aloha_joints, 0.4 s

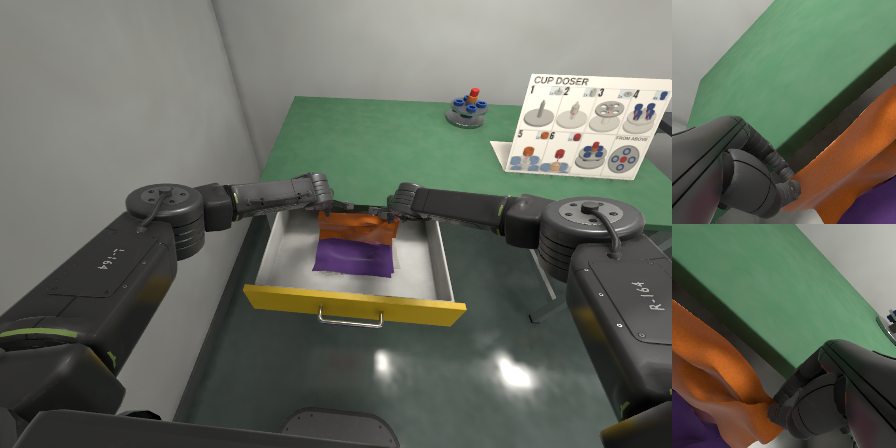R joints 78 22 -111 69 -133 45 -105, 648 -107 854, 0 0 -100, 100 0 0, 0, tips 13 35 103, 13 48 105, 6 38 53, -8 36 47, -18 35 43. L joints 74 18 -101 64 45 -49 69, 657 78 857, 0 0 -100, -100 0 0, 0, tips 13 -34 103, 14 -46 104, 6 -38 52, -8 -36 47, -18 -35 43. Torso joints 774. Base. Head 5 50. Camera 133 6 1440, 64 6 -77, 9 -100 0
[1.285, 0.311, -1.764, 1.121, 0.782, -0.856, 1.210, 0.00, 0.013, -0.034, 0.103, 0.014, -0.046, 0.104, 0.006, -0.038, 0.052, -0.008, -0.036, 0.047, -0.018, -0.035, 0.043, 1.369, 0.380, -1.931, 1.208, -2.319, 0.783, -1.829, 0.00, 0.013, 0.035, 0.103, 0.013, 0.048, 0.105, 0.006, 0.038, 0.053, -0.008, 0.036, 0.047, -0.018, 0.035, 0.043, 0.774, 0.000, 0.000, 0.000, 0.088, 0.873]

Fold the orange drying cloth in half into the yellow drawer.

[1.234, 0.340, -1.777, 1.191, 0.686, -0.863, 1.302, 0.00, 0.014, -0.044, 0.099, 0.016, -0.037, 0.100, 0.006, -0.037, 0.053, -0.009, -0.036, 0.047, -0.018, -0.035, 0.043, 1.313, 0.397, -1.945, 1.257, -2.428, 0.785, -1.727, 0.00, 0.015, 0.046, 0.098, 0.016, 0.036, 0.100, 0.006, 0.038, 0.052, -0.008, 0.035, 0.048, -0.018, 0.034, 0.043, 0.774, 0.000, 0.000, 0.000, 0.088, 0.873]
